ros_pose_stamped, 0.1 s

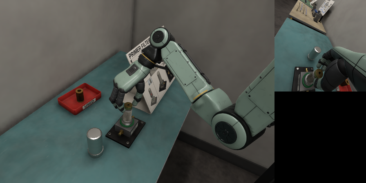R 450 -172 147, 1 0 -100, 72 69 0, 35, tips 19 29 148, 31 83 149, 8 84 150, -13 48 80. Camera 326 337 636, 14 -77 -63, -96 -25 9
pose: {position: {x: 0.4495, y: -0.1724, z: 0.1472}, orientation: {x: 0.393, y: 0.920, z: 0.000, w: 0.005}}
gripper: {position: 0.0354}
thumb: {thumb_x: 0.0194, thumb_y: 0.0288, thumb_z: 0.1484}
index: {index_x: 0.0312, index_y: 0.0828, index_z: 0.1493}
middle: {middle_x: 0.0078, middle_y: 0.0838, middle_z: 0.1495}
ring: {ring_x: -0.0134, ring_y: 0.0482, ring_z: 0.0796}

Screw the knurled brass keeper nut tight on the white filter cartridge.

pose: {position: {x: 0.4486, y: -0.1716, z: 0.1468}, orientation: {x: 0.351, y: 0.936, z: 0.001, w: -0.005}}
gripper: {position: 0.0353}
thumb: {thumb_x: 0.0192, thumb_y: 0.0289, thumb_z: 0.1484}
middle: {middle_x: 0.0077, middle_y: 0.0837, middle_z: 0.1495}
ring: {ring_x: -0.0135, ring_y: 0.0483, ring_z: 0.0790}
